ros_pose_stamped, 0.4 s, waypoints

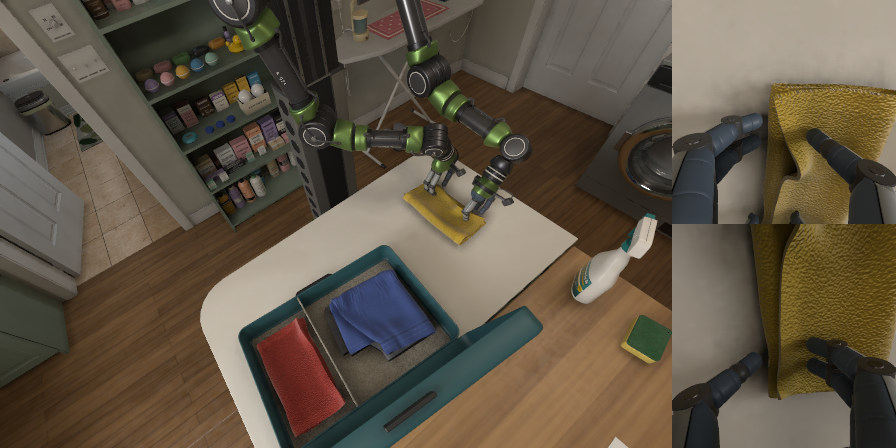R 423 128 28, 3 -11 -99, -3 -99 10, 44, tips 0 -31 145, 12 30 147, -12 30 146. L 574 123 28, -4 -10 -99, -3 -99 10, 44, tips 0 31 146, 12 -30 147, -12 -30 147. Base. Camera 872 -524 895, -53 27 -81, 60 79 -13
right_pose: {position: {x: 0.4228, y: 0.1278, z: 0.0284}, orientation: {x: 0.998, y: -0.013, z: 0.017, w: 0.053}}
right_gripper: {position: 0.0438}
right_thumb: {thumb_x: 0.0000, thumb_y: -0.0308, thumb_z: 0.1454}
right_index: {index_x: 0.0115, index_y: 0.0302, index_z: 0.1466}
right_middle: {middle_x: -0.0115, middle_y: 0.0300, middle_z: 0.1464}
left_pose: {position: {x: 0.5740, y: 0.1227, z: 0.0285}, orientation: {x: 0.998, y: -0.016, z: -0.019, w: 0.052}}
left_gripper: {position: 0.0441}
left_thumb: {thumb_x: 0.0000, thumb_y: 0.0312, thumb_z: 0.1456}
left_index: {index_x: 0.0115, index_y: -0.0297, index_z: 0.1467}
left_middle: {middle_x: -0.0115, middle_y: -0.0302, middle_z: 0.1465}
base: {forward: 0.0000, left: 0.0000, turn_left: 0.000}

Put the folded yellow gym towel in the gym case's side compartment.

right_pose: {position: {x: 0.4230, y: 0.1270, z: 0.0252}, orientation: {x: 0.998, y: -0.013, z: 0.017, w: 0.053}}
right_gripper: {position: 0.0439}
right_thumb: {thumb_x: 0.0000, thumb_y: -0.0312, thumb_z: 0.1453}
right_index: {index_x: 0.0115, index_y: 0.0303, index_z: 0.1465}
right_middle: {middle_x: -0.0115, middle_y: 0.0301, middle_z: 0.1464}
left_pose: {position: {x: 0.5740, y: 0.1230, z: 0.0257}, orientation: {x: 0.998, y: -0.017, z: -0.019, w: 0.054}}
left_thumb: {thumb_x: 0.0000, thumb_y: 0.0313, thumb_z: 0.1455}
left_index: {index_x: 0.0115, index_y: -0.0296, index_z: 0.1467}
left_middle: {middle_x: -0.0115, middle_y: -0.0303, middle_z: 0.1465}
